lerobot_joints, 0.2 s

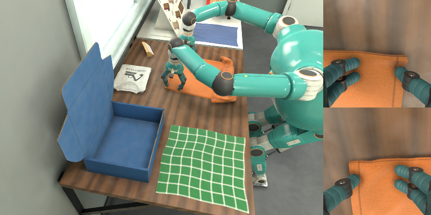R joints 118 56 -75 80 95 -91 -124, 604 -155 18, 0 0 -100, -100 9 0, 50, tips 0 -34 146, 12 33 147, -12 33 147. L joints 118 47 -73 69 -88 93 42, 631 115 18, 0 0 -100, 99 -11 0, 50, tips 0 34 145, 12 -33 146, -12 -33 146. Torso joints 315. Base. Camera 514 1051 825, 13 -68 -72, -98 -20 1
{"right_j1.pos": 117.7, "right_j2.pos": 56.0, "right_j3.pos": -74.8, "right_j4.pos": 80.3, "right_j5.pos": 95.0, "right_j6.pos": -91.4, "right_j7.pos": -124.0, "right_grip.pos": 39, "right_thumb_x.pos": 0.0, "right_thumb_y.pos": -33.9, "right_thumb_z.pos": 145.5, "right_index_x.pos": 11.5, "right_index_y.pos": 33.0, "right_index_z.pos": 146.6, "right_middle_x.pos": -11.5, "right_middle_y.pos": 32.7, "right_middle_z.pos": 146.5, "left_j1.pos": 118.4, "left_j2.pos": 46.6, "left_j3.pos": -72.8, "left_j4.pos": 68.9, "left_j5.pos": -88.1, "left_j6.pos": 93.2, "left_j7.pos": 42.4, "left_grip.pos": 39, "left_thumb_x.pos": 0.0, "left_thumb_y.pos": 34.0, "left_thumb_z.pos": 145.2, "left_index_x.pos": 11.5, "left_index_y.pos": -32.7, "left_index_z.pos": 146.2, "left_middle_x.pos": -11.5, "left_middle_y.pos": -32.6, "left_middle_z.pos": 146.2, "t1.pos": 314.7, "forward.pos": 0.0, "left.pos": 0.0, "turn_left.pos": 0.0}

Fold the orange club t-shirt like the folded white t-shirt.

{"right_j1.pos": 117.6, "right_j2.pos": 55.8, "right_j3.pos": -74.9, "right_j4.pos": 80.1, "right_j5.pos": 94.9, "right_j6.pos": -91.3, "right_j7.pos": -124.1, "right_grip.pos": 7, "right_thumb_x.pos": 0.0, "right_thumb_y.pos": -5.9, "right_thumb_z.pos": 136.5, "right_index_x.pos": 11.5, "right_index_y.pos": 11.0, "right_index_z.pos": 141.6, "right_middle_x.pos": -11.5, "right_middle_y.pos": 11.7, "right_middle_z.pos": 141.5, "left_j1.pos": 118.3, "left_j2.pos": 46.6, "left_j3.pos": -72.8, "left_j4.pos": 68.8, "left_j5.pos": -88.2, "left_j6.pos": 93.0, "left_j7.pos": 42.4, "left_grip.pos": 5, "left_thumb_x.pos": 0.0, "left_thumb_y.pos": 5.0, "left_thumb_z.pos": 136.2, "left_index_x.pos": 11.5, "left_index_y.pos": -10.7, "left_index_z.pos": 141.2, "left_middle_x.pos": -11.5, "left_middle_y.pos": -10.6, "left_middle_z.pos": 141.2, "t1.pos": 314.5, "forward.pos": 0.1, "left.pos": 0.1, "turn_left.pos": 0.0}
